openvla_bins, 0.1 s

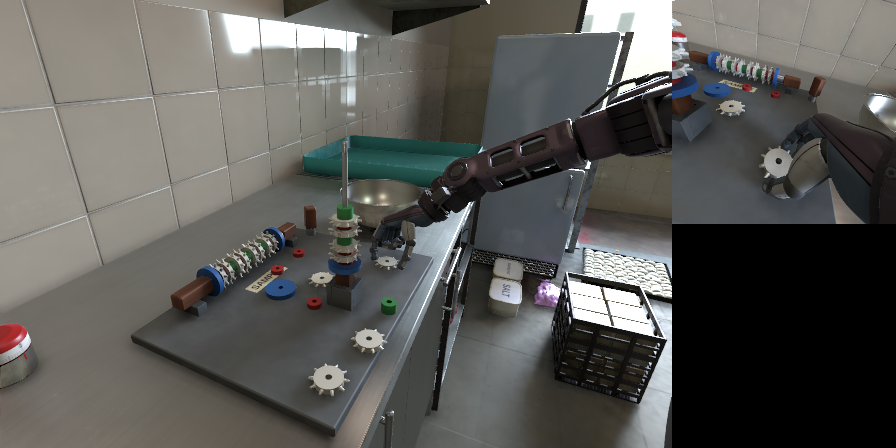R 99 66 709, -27 96 2, -79 -24 57, 29, tips 13 10 104, 13 68 105, 6 36 62, -8 34 56, -18 32 50. Base. Camera 372, -1 -92 -40

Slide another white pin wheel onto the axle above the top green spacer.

128 128 128 128 128 128 78 128 132 128 128 124 128 128 128 128 128 128 128 128 128 128 128 128 128
